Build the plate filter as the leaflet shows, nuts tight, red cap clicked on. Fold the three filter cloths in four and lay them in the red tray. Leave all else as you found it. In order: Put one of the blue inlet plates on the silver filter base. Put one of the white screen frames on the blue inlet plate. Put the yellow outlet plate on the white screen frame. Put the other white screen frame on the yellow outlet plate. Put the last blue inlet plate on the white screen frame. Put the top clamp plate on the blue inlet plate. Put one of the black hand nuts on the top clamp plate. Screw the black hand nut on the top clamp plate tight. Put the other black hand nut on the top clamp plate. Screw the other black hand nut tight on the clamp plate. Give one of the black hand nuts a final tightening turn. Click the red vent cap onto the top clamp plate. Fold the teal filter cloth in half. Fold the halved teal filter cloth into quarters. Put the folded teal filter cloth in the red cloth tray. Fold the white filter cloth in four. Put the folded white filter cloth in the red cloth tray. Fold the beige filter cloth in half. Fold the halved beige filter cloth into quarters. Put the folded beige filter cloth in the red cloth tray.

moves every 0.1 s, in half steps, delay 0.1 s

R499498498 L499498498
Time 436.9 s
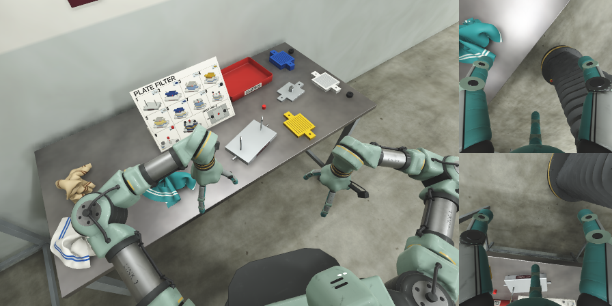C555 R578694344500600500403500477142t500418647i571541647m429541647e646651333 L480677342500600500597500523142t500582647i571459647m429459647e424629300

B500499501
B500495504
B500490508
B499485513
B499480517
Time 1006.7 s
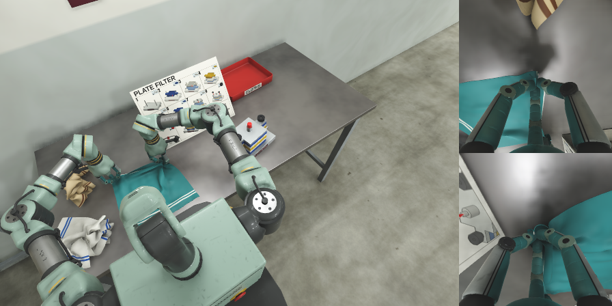C555 R416725401500600500479500402002t500494647i510504647m494508646e486653394 L366723377500600500426500567000t500509646i502495646m493495646e357657307

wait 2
Rt500531477i464480466m532477468 Lt500473480i470521467m533520468
R503498497t500514488i479489482m517486483 Lt500488490i486512484m518511484
Rt500488497i503503496m492500497 Lt500511499i512496498m492496498
Rt500476500i516511500m480507501 Lt500522501i526488501m479488501
Rt500474501i519513501m477510502 Lt500524502i529486503m476486502
Rt500482502m482509503 Lt500517502i520489503m481489503
Rt500495500i507504501m493504501 Lt500505501i508496501m493496501
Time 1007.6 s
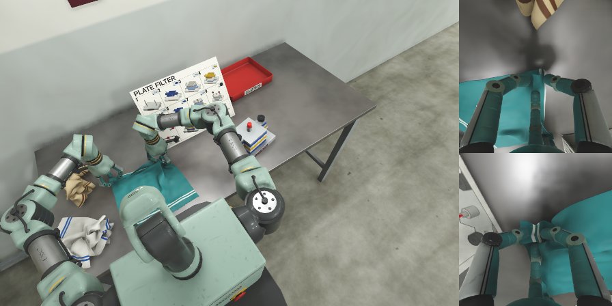C555 R417725401500600500479500402041t500470647i524514646m476514646e486653394 L366723377500600500426500567044t500531646i525485646m474485646e357657307

hold
Rt500501500 Lt500499500i499500500
Rt500505498i494496498m507496498
Rt500510497i488493496m512493496 Li499500500
Lm501500500
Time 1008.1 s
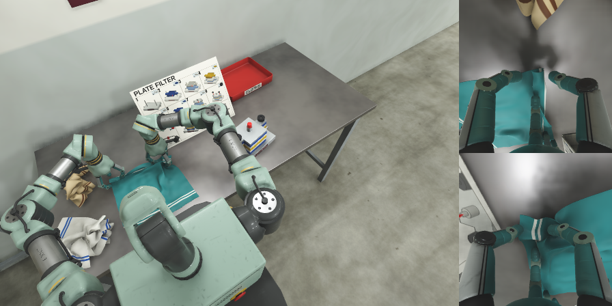C555 R416725401500600500479500402042t500471646i525514646m475514646e486653394 L366723377500600500426500567051t500533647i529483647m471483647e357657307

Rt500504500i495497499m505497499
Ri500500501m500500501
hold
Rt500500501i502501502m498501502
Rt500500501i502501501m498501501
hold
L504496499
R504498500
Ri501501501m499501501
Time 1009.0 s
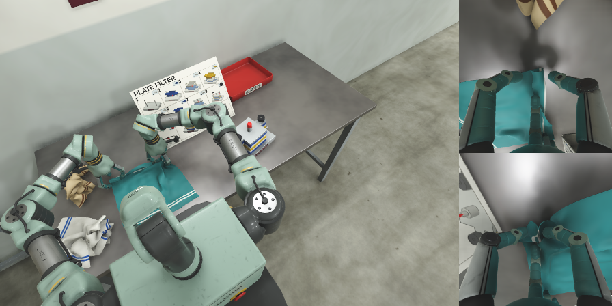C555 R416725401500600500479500402030t500476646i520511645m480511645e486653394 L366723377500600500426500567051t500533647i529483647m472483647e357657307

L504496499
hold
hold
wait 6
R502486495 L500480496
R503472492 L500460494
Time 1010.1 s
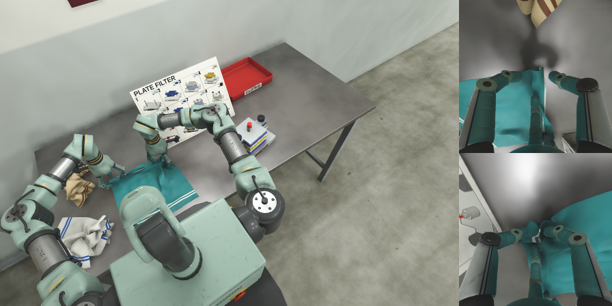C555 R417725401500600500479500402032t500476646i521512646m479512646e486653394 L366723377500600500426500567051t500533647i529483647m472483647e357657307

R508446488 L498432490
R511422485 L501416485502498499500
R517408483t500493500i506503500m494503500 L501410480
R521406483 L502418478
R524416484m495503500 L502434478500500500500
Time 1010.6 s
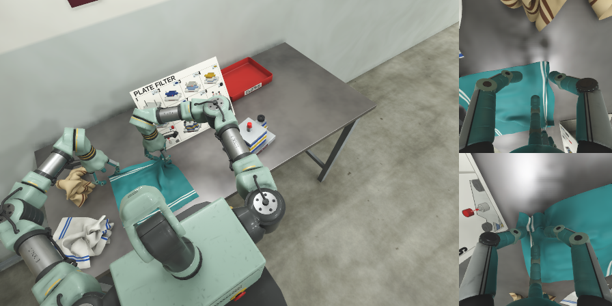C555 R418714399500600500479500402038t500473646i523513646m477513646e488647395 L366710375500600500425500566051t500533647i529483647m472483647e355650305

R521432488 L504452481
R516456492 L502470489
hold
hold
L501496497
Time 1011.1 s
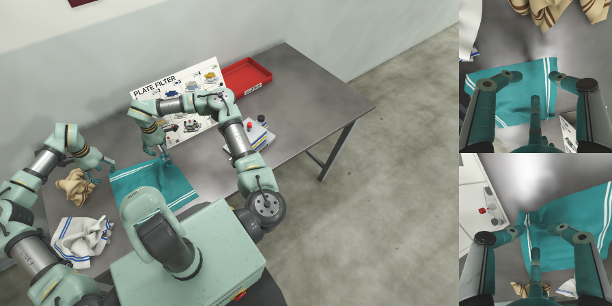C555 R421704398500600500479500402046t500470646i527515646m473515646e492639396 L366703372500600500425500566051t500533647i529483647m472483647e354644302

hold
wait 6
R501498502500506500500t500506500i494497500m506496500 L501500502500496500500t500492500i494504500m507504500
R500498506500512500500t500511500i490494500m510494500 L498502507500492500500t500495500i497502500m503502500
R501502513500522500500 L495506515500486500500t500490497i488507496m512507496
R500506517500530500500t500507498i490494496m510494496 L493510520500480500500t500497500i497502500m503502500
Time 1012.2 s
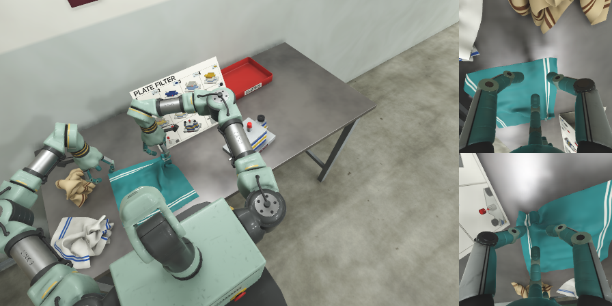C555 R421704398500600500476500403032t500477646i521512647m479512647e492639395 L366703373500600500424500565041t500528647i525485647m475485647e354644303

R500512522500538500500t500501501i498499500m502499500 L492518524500476500500t500496500i497502500m504502500
R498518522500544500500t500506498i491495496m509495496 L490524525500472500500i499501502m501501502
R498524522500548500500t500516493i481489489m519489489 L492532524500470500500t500498500i498501500m501501500
R498532522500548500500t500502499i498499499m503499499 L491536523500468500500t500487495i484509492m517510492
R499536520502548499500t500495503i507504504m492505504 L493542520500468500500t500498500i498501500m501501500
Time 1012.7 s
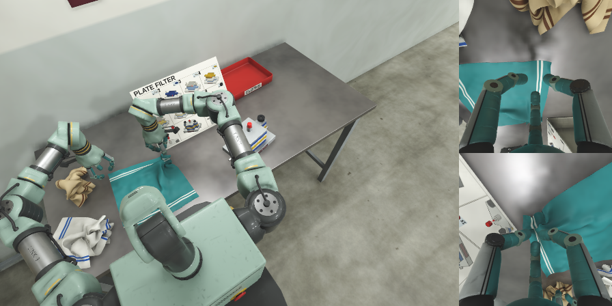C555 R420707402500600499451500413000t500490642i506503640m494503641e491643395 L364708378500600500414500551029t500523646i519489646m481489646e357648307

R500540517502546499500i510507506 L493546520501470502500t500493497i490506496m510506495
R501546515502544499500 L493550515501472502500t500505503i506496504m493496504
R501552513501538502500 L496552512501476502500
R501556508501528502500t500499500 L497554510500480500500m493496503
R500556506501520502500 L498550507500486500500
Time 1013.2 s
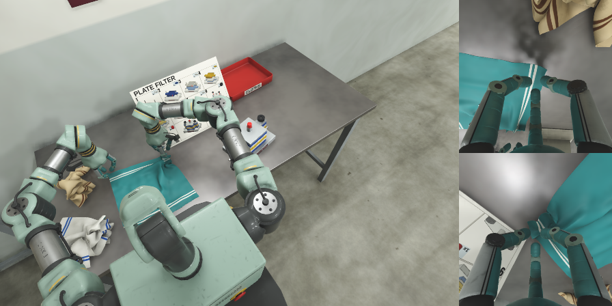C555 R420716406500600500428500431022t500482647i516509646m484510646e490650395 L362717382500600500406500533023t500520646i516490646m484491646e361655311

R501550504500512500500 L500544504500490500500
R501540502500508500500 L501534502i501500500
R502526499
L501508497
hold
